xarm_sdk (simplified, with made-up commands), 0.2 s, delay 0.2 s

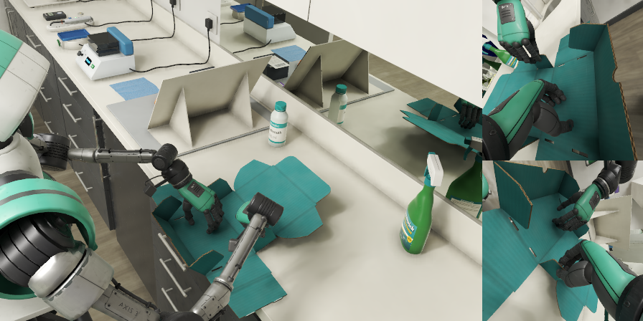R 547 -115 76, 50 -1 -87, -14 99 -9, 0, tips 15 42 123, 21 55 125, 4 52 124, -12 48 121, -28 51 110. L 460 41 18, 10 4 -99, -49 87 -2, 44, tips 15 -17 124, 22 -75 125, 4 -76 125, -12 -77 122, -28 -79 109. Base. Camera -33 -843 956, 47 67 -58, 84 -54 5
right.set_servo_cartesian([547.0, -115.0, 75.8, -173.9, 29.5, -169.0])
right.set_gripper_position(0)
right.move_thumb(15.4, 41.8, 123.3)
right.move_index(21.2, 54.9, 125.5)
right.move_middle(4.2, 52.4, 124.3)
right.move_ring(-12.2, 48.4, 121.2)
right.move_little(-27.8, 51.0, 109.6)
left.set_servo_cartesian([460.4, 40.8, 18.1, -179.0, 5.9, -150.3])
left.set_gripper_position(385)
left.move_thumb(15.3, -17.2, 124.4)
left.move_index(21.6, -75.4, 125.1)
left.move_middle(4.1, -76.0, 125.1)
left.move_ring(-12.4, -77.2, 121.7)
left.move_little(-27.8, -79.1, 108.9)
base.move(0.0, 0.0, 0.0)

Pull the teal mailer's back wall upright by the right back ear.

right.set_servo_cartesian([519.0, -114.8, 70.4, -172.7, 34.6, -168.0])
right.move_thumb(20.0, 71.5, 107.9)
right.move_index(19.3, 34.8, 116.1)
right.move_middle(4.6, 43.7, 120.2)
right.move_ring(-12.1, 45.6, 119.7)
right.move_little(-27.6, 49.8, 109.5)
left.set_servo_cartesian([460.1, 42.3, 6.6, -180.6, 6.0, -150.3])
left.set_gripper_position(435)
left.move_thumb(15.4, -17.5, 124.5)
left.move_index(21.8, -87.0, 126.1)
left.move_middle(4.1, -76.6, 125.1)
left.move_ring(-12.4, -77.1, 121.7)
left.move_little(-27.7, -79.0, 108.9)
base.move(-0.1, -0.2, 0.0)
